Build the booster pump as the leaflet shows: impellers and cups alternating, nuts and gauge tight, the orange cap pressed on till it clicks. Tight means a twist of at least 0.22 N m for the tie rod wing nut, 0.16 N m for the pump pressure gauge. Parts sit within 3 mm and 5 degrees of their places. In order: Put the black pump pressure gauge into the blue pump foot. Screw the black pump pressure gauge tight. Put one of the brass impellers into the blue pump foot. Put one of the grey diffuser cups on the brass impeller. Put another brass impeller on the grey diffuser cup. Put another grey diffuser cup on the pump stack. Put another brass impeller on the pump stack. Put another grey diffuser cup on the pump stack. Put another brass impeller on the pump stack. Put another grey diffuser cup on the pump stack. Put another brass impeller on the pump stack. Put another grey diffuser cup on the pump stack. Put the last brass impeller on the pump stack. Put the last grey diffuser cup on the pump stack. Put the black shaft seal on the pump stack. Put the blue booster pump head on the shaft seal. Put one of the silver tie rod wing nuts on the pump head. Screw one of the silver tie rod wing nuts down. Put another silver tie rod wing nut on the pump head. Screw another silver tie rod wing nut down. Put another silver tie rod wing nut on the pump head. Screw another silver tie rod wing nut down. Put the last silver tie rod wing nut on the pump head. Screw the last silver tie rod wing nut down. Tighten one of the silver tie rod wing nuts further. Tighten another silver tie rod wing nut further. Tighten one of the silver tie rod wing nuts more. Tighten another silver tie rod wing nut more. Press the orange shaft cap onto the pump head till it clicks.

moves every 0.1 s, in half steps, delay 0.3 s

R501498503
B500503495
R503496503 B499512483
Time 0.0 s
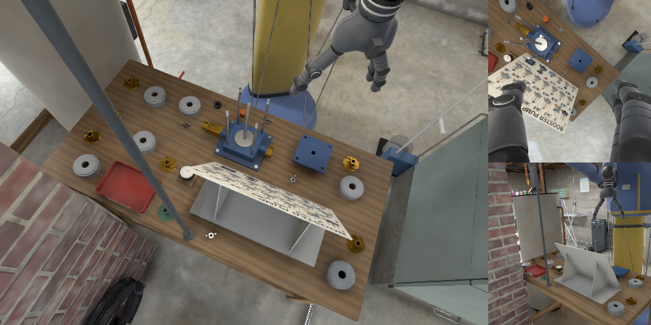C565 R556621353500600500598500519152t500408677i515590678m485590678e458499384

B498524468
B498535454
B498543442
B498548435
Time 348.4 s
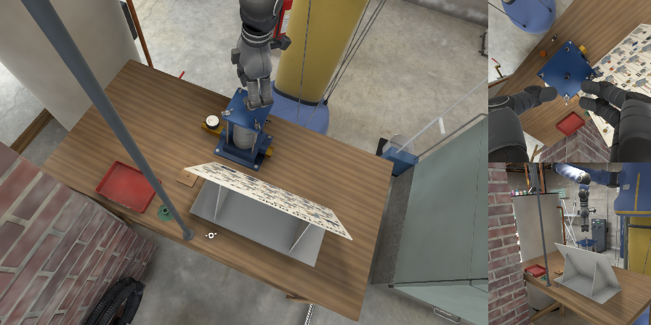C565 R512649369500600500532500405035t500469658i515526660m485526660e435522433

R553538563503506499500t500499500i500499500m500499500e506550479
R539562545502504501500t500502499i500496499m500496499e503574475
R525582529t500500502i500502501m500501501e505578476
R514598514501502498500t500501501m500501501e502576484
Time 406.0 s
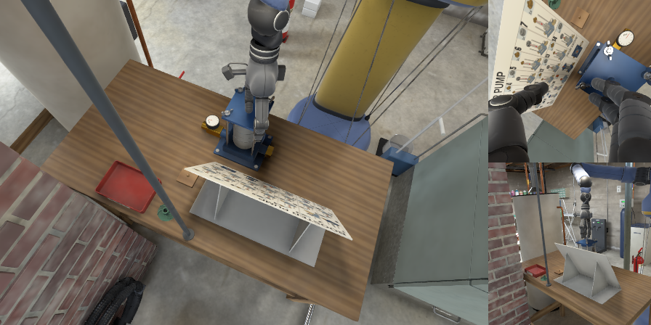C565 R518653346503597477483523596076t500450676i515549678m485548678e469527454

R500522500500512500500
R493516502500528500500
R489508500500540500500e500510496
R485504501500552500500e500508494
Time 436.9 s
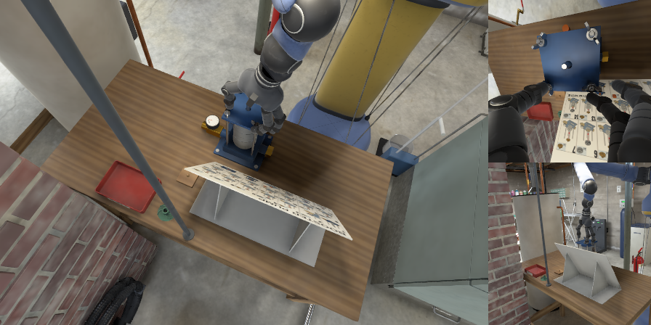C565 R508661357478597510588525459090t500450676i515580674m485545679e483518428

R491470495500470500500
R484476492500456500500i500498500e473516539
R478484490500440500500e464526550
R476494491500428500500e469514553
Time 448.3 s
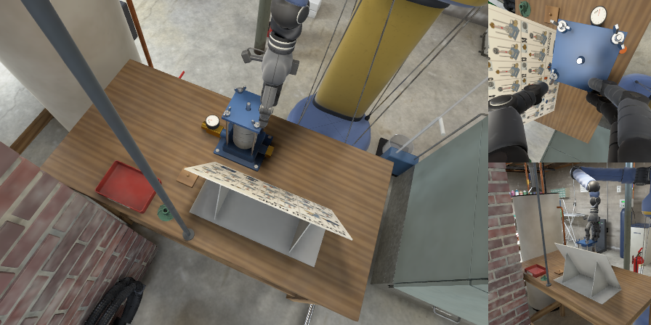C565 R524661363496597475516525596071t500450676i515544677m485542678e465535461

R516480519498488495500m500506500
R509470510i500517496m500506500
R504474501i500470506m500502500
R501486496i500461507
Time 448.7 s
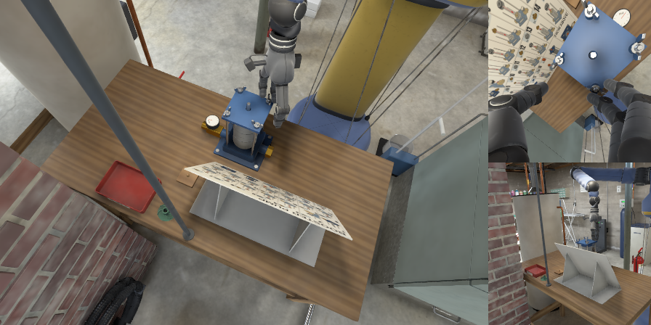C565 R528660364504597475484525596092t500450676i515583674m485546678e464535465

R501496496500500500500i500466504m500499500
hold
Ri500492500
R503496503
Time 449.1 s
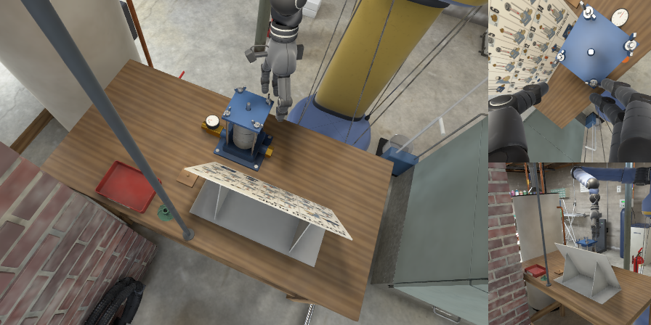C565 R529655365505596474485527595082t500450676i515561678m485549678e464534468

hold
hold
R501498503
hold
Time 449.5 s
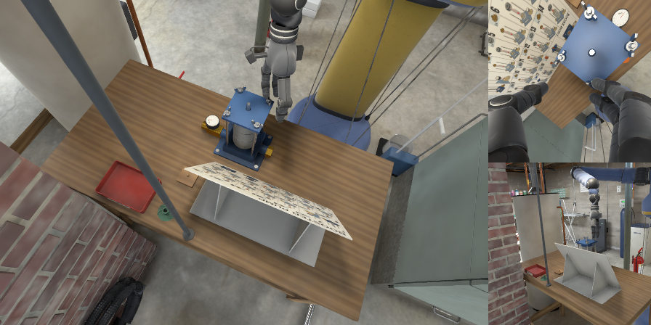C565 R529655365505596474485527595076t500450676i515549678m485549678e464534468

hold
hold
R501494503499502502500
R499488504499506502500
R487486506502520501500
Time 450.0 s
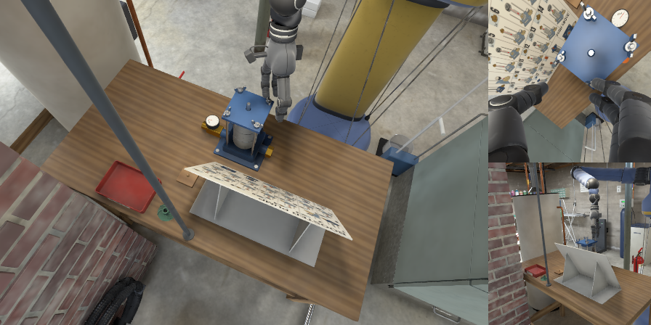C565 R528655365505596474485527595076t500450676i515549678m485549678e463534468

R474486507502536501500
R457488512502556501500e499492508
R444492517502572501500e500492506
R438496523502582501500e501494503
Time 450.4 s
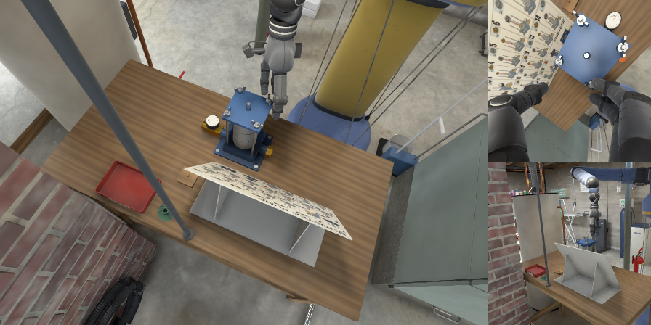C565 R526654366502596474496526596076t500450676i515549678m485549678e463533469

R436498529502586501500
R436496534502588501500
R439498537502588501500e501500496
R447502538504582501500e500500494
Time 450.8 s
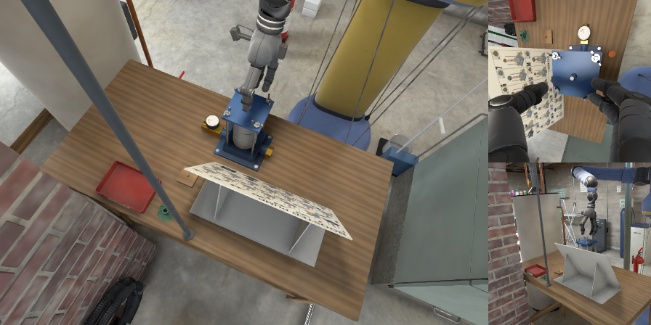C565 R512653370489597478548525584076t500450676i515549678m485549678e463531471

R458504533504570501500e501502492
R471512525501552503500e501506492
R483518517501536503500
R491522512501522503500
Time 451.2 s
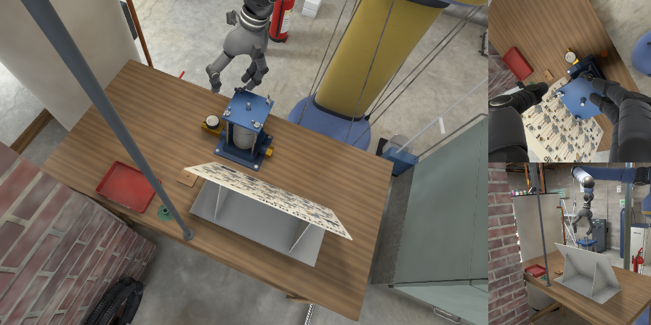C565 R497654379478597491591523534076t500450676i515549678m485549678e463531471

R499524508502514501500
R503518510500520500500
R504510512500532500500
R504504517500544500500
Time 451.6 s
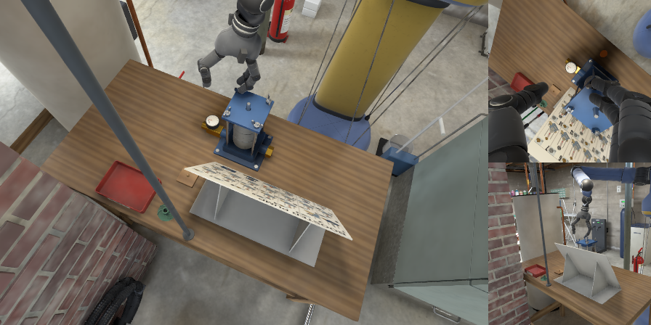C565 R494658382476597496596524517076t500450676i515549678m485549678e463533470

R506504519500552500500i500501501e508486478
R506502519501552503500i500503501e510470474
R505502515501544503500m500500501e508484478
R505502510501532503500i500505501
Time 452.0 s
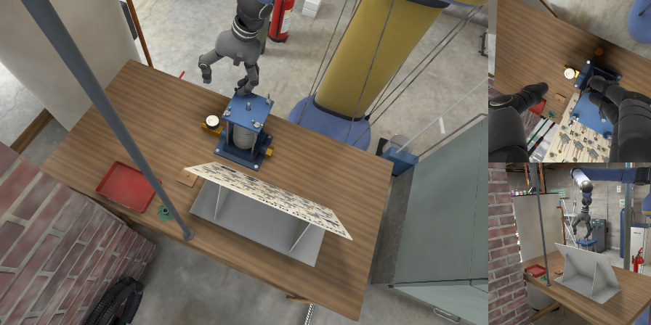C565 R495660385477597503597523490075t500450676i515546677m485548678e463535467

R502502505501520503500i500507501
R501504503i500508501
R502504501m500498501
Ri500509500
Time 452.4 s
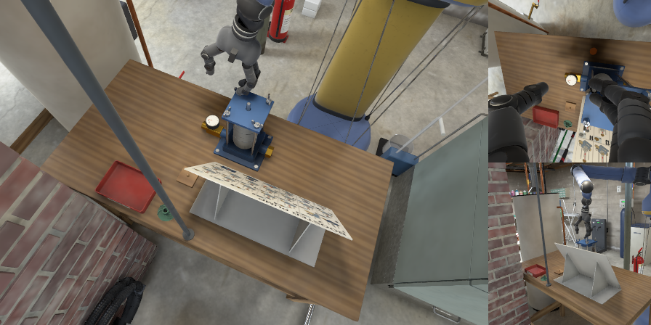C565 R495660388478597508590523464075t500450676i515544678m485550678e465530464

R503504499503504503500m500497501
Ri500510500
Ri500511500m500496500
R502504501501504503500i500512500
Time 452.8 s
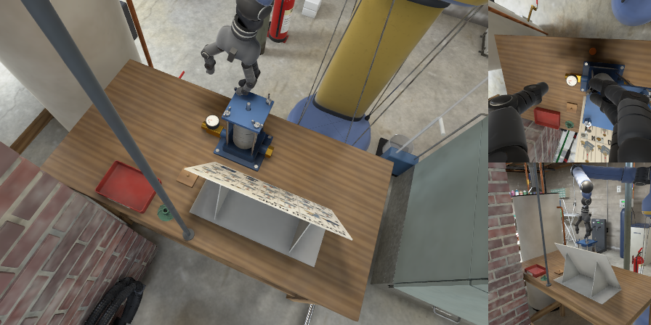C565 R495660388479597509590523462075t500450676i515545678m485550678e465530464

R505504504501518503500i500513500
R507504509501534503500i500513500m500495501e504502484
R511504511501540503500i500514500e512482475
R512504509503540503500i500515500m500494501e509478476
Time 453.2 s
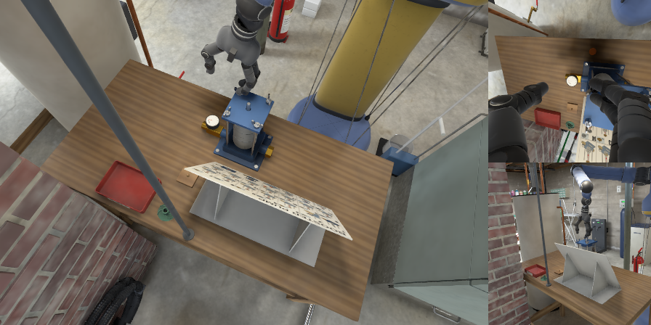C565 R495660388479597509589523460075t500450676i515545678m485551678e465530464

R512504509504540501500e508492478
R512504509504540501500i500517499
R512504509504540501500i500518499m500493500
R512504509504542501500i500520500m500492500
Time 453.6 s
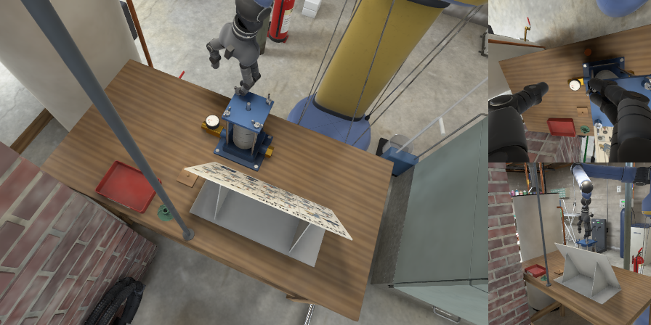C565 R497660391482597515575523438075t500450676i515544678m485551678e466527462

R514506508504542501500i500521500
R513506505504538501500i500523500m500489500
R510506502504524501500i500525500
R504506500i500527500m500487499
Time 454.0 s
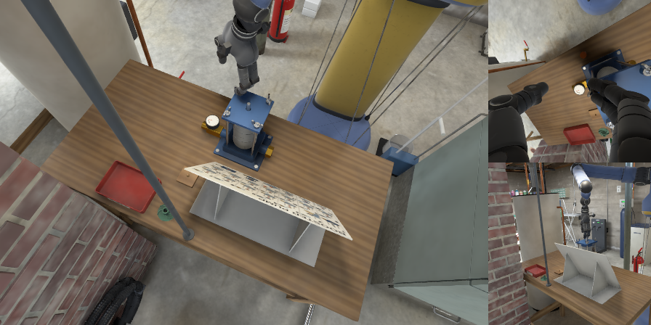C565 R500660393488597519554523419075t500450676i515542677m485553678e466528462

Ri500529500m500485499
R503506499504504501500i500531500m500484499
R503506497504508501500i500532499m500483499
R507510498505522504500i500534499m500482499e508496473
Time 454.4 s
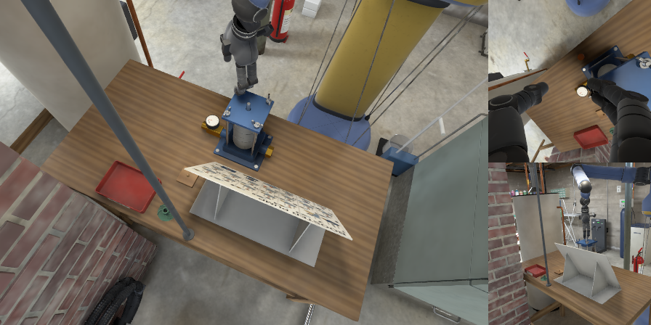C565 R501660394490597520543523413075t500450676i515541677m485554678e466529463

R511514498507536505500i500535499m500481499e515480461
R512514496507540503500i500537498m500481498e513486464
R511514498507538503500i500539498m500480498e507502477
R506514500506526502500i500542498m500480498
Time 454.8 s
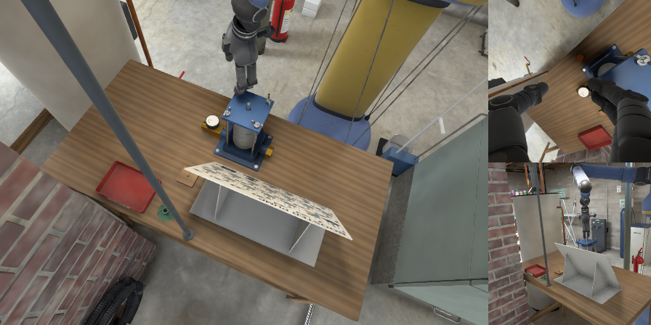C565 R502660394492597521535523409074t500450676i515540677m485553678e466529462

Ri500544498m500480498
R498514499507506503500i500546497m500479497
Ri500548496m500478497
R499514497507504503500i500549496m500477497
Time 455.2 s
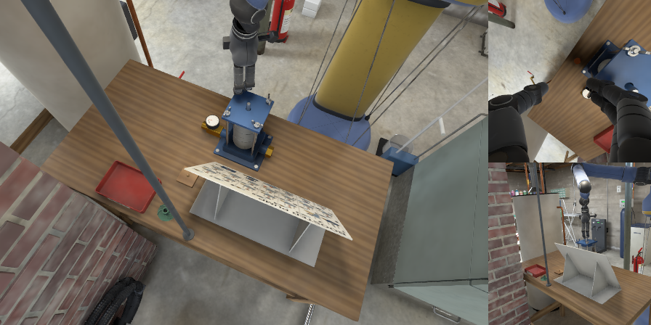C565 R504660394497597522516522404073t500450676i515539677m485552678e466526462

R495514496507494503500i500550495
R491512495507482503500i500551495m500476497
R486512492507464503500i500552495
R481512488507446505500i500552494m500476496e516488459
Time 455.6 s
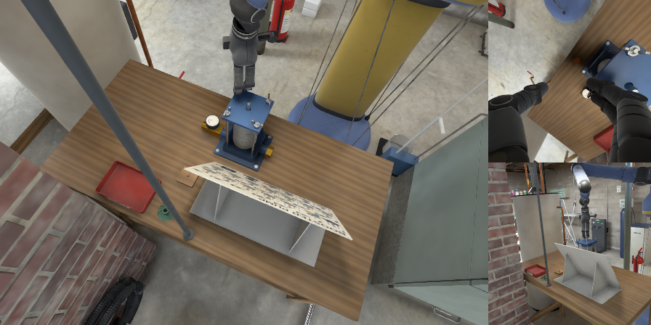C565 R504660394496598522517522404073t500450676i515539677m485552678e466526462

R480514484507436505500i500552493
R482514480506432507500i500551493
R485512477506432507500m500486498
R486508474503434508500m500489499e510492474
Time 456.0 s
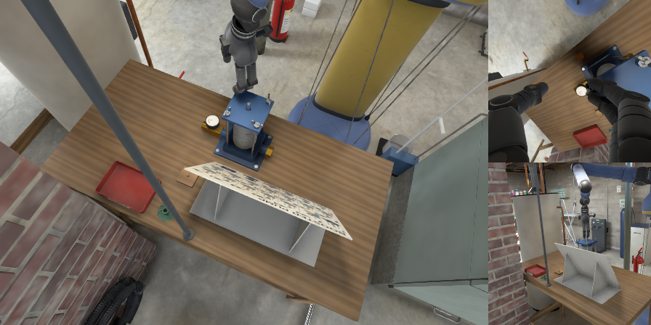C565 R500660393489598519549522416071t500450676i515544677m485543677e467524461

R490498481503444508500i500519496m500502501e508486486
R495490492503454508500i500506499m500515503e508484490
R501474498502472505500i500491503m500517502
R504462501500488504500i500472506m500513501
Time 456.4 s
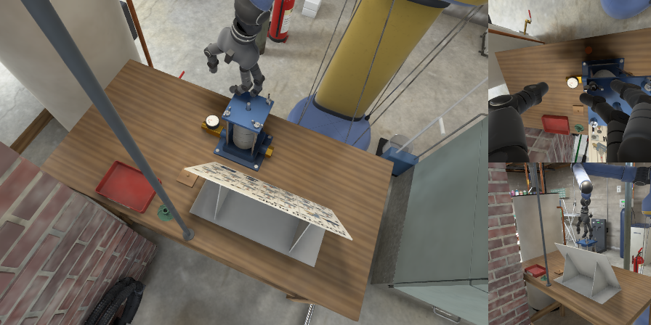C565 R496661388480597511584523451085t500450676i515585673m485530675e468522459

R504466501i500465505
R503478499i500472503
Ri500484501
R503496499i500493500
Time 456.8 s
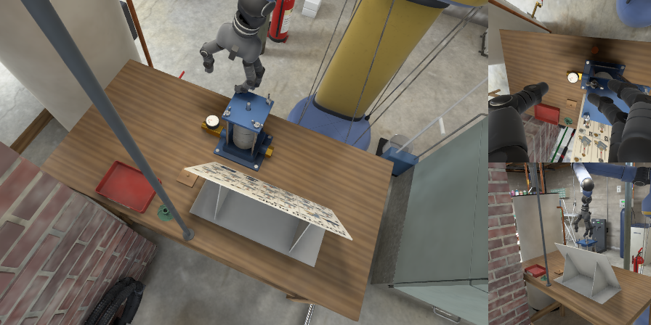C565 R495655387476597508591525467086t500450676i515572676m485547678e469518460

hold
Ri500498500
R503494503t500504498i500496499m500496496
R503488503t500510490i500488486m500488484
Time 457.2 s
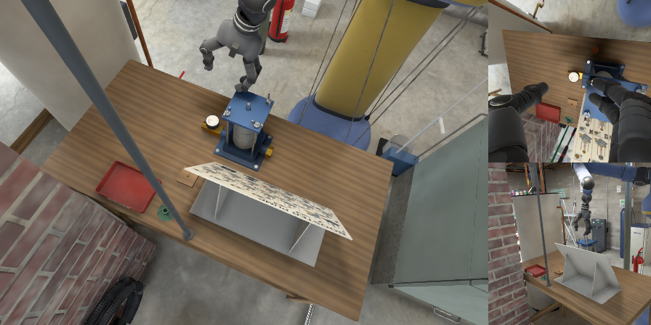C565 R495654386476597509591526467077t500450676i515550678m485548678e469517460

R507482505t500512485i500488485m500487483
R518476513501500498500t500512485i500489486m500489488
R529474526499500497500t500508491i500497493m500497495
R539486538498502495500i500497497m500497499e489502534
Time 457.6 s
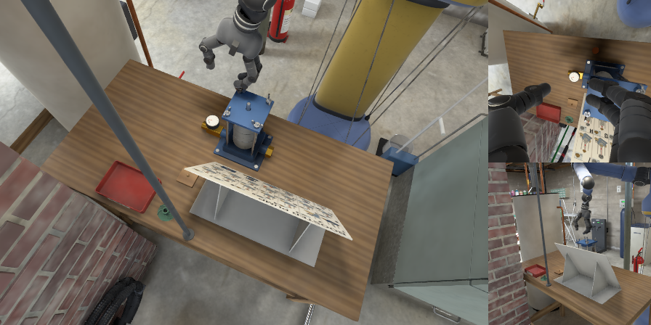C565 R495653387476597508591526467059t500457670i515539670m485538668e469517461

R543506544497502492500t500502499i500496499m500497500e489510534
R542538542497502490500t500500505i500495499m500496499
R536570535498502489500t500494505i500497500m500499500
R524596522496502488500t500501499i500499500
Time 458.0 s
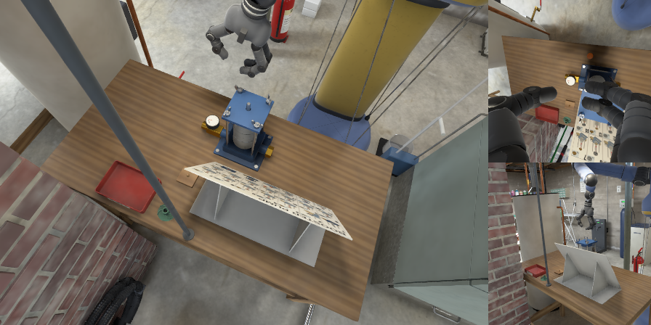C565 R501649393479597507591523466042t500468658i515533660m485531660e468515466

R515614512495502490500e483572506
R509622510495502490500e483572504
R508622507494502487500e487576506
R508620507493504489500e489574507
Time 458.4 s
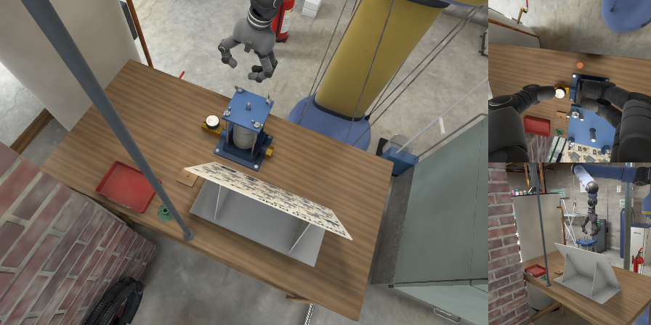C565 R508667399486599505592515464040t500467660i515529660m485529660e465525469

R505616508493504489500
R503598508493502491500e488584527
R504580506495500492500e487588536
R502552505496500494500e491566535
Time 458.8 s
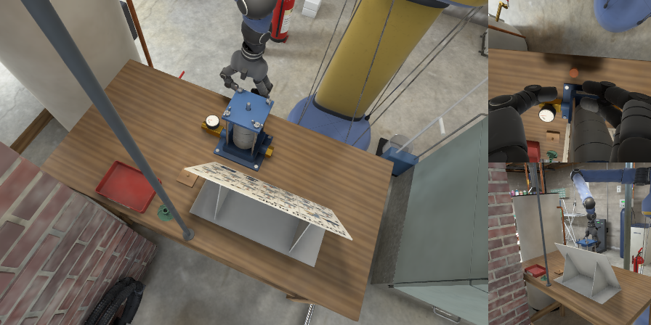C565 R509694401494600503592507461038t500469658i515529660m485529660e463540467

R501530503e494544528
R504512501e496522518
Re498506510
R503496499498500499500
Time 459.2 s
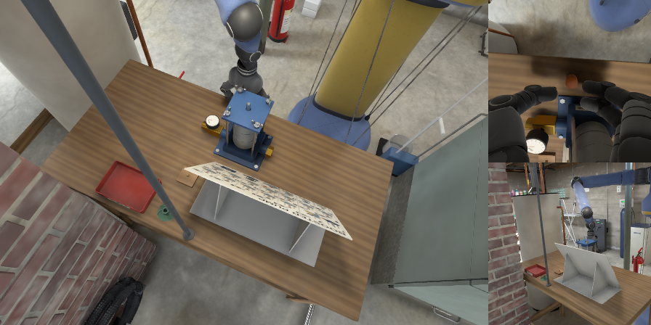C565 R510710402500600501592501461038t500469658i515529660m485530660e461556471

hold
R502498501
R502504501
R504512500e500524506
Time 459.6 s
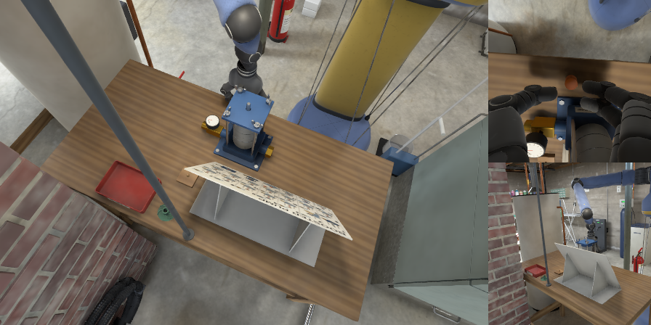C565 R510711402500600500592500461038t500469658i515529660m485530660e461559473

R504526500e502542507
R504540501500502500500e501548509
R504542500e504552506
R504542500
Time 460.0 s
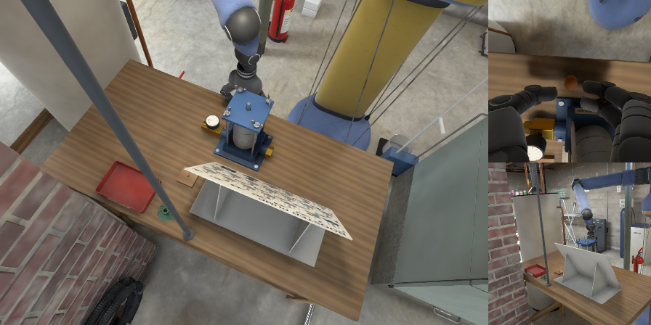C565 R510714401500600500592500461038t500469658i515529660m485530660e461561473

R506530500
R504516500
hold
R504500501
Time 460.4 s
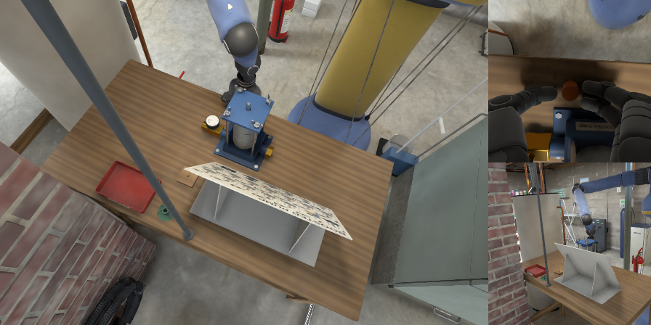C565 R511724401500600501592500460038t500469658i515529660m485530660e462571473

hold
hold
Rt500504500i500496500m500496500
Rt500505500i500495500m500495500
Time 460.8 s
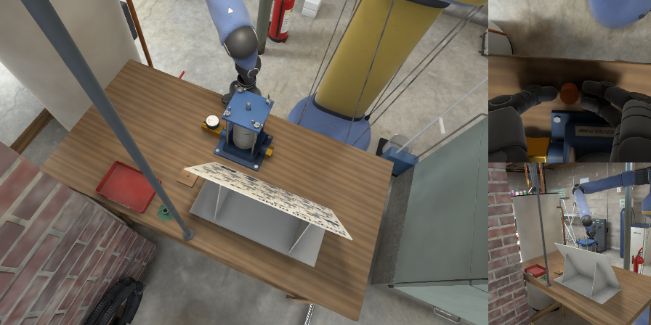C565 R511725401500600500592500460038t500469658i515529660m485530660e462572472

hold
Rt500503500i500495500m500495500
Rt500502500i500495500m500495500
Rt500502500i500495500m500495500
Rt500503500i500495500m500495500
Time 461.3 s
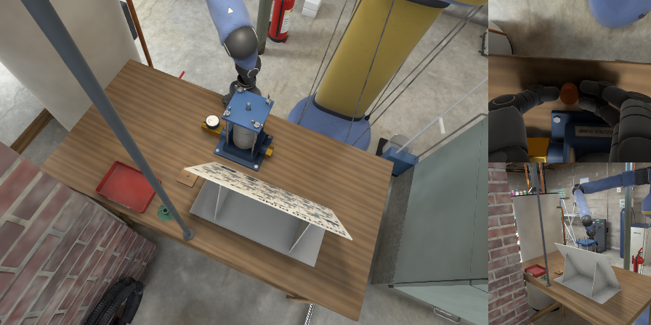C565 R511725401500600500592500460029t500473659i515525660m485525660e462572472

Rt500504500i500495500m500495500
Rt500499500i500501500m500495500
Ri500501500m500495500
Rm500495500
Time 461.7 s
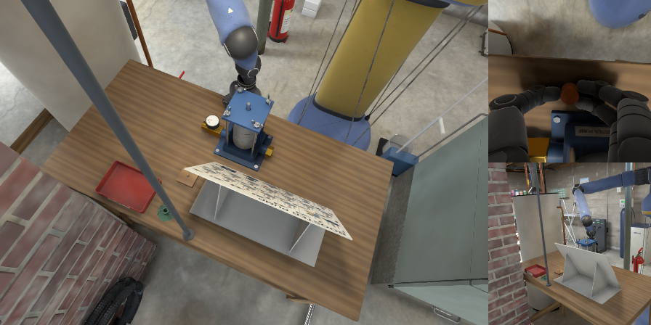C565 R511725401500600500592500460021t500475659i515520660m485520660e462572472

Rt500504498i500497499m500499499
Rt500507497i500495498m500499498
Rt500507497i500495498m500498498
Rt500506498i500494498m500496498
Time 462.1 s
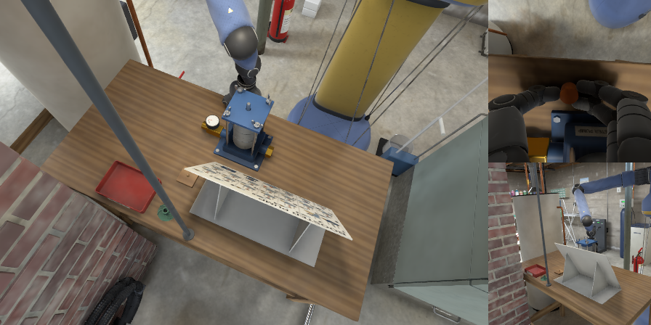C565 R511725401500600500592500460020t500474659i515520660m485514660e462572472

Rt500507498i500493497m500495498
R502494501t500507497
R502488501t500509497i500491497m500494498
R502480501
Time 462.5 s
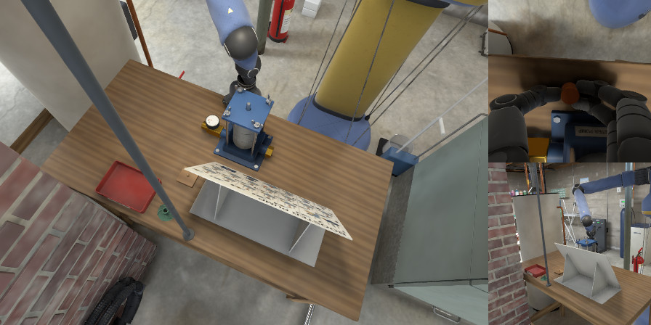C565 R511725401500600500592500460016t500478658i515519660m485514659e462572472

R503462499i500491496
R503442499
R501418496500500500500t500509496i500490495m500494497e491460524
R502400494t500510495i500489495m500493497e493456525
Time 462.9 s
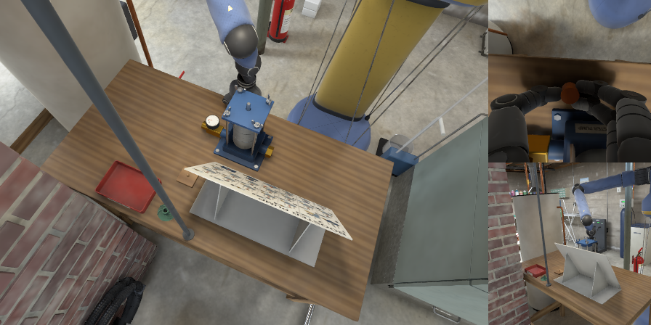C565 R511723401500600500592500460015t500478659i515519660m485513659e462571473

R504388491501500498500t500511494i500488494m500492496e491450529
R504384489499500497500t500512494e492448531
R502380490501500498500
R502378488501500498500
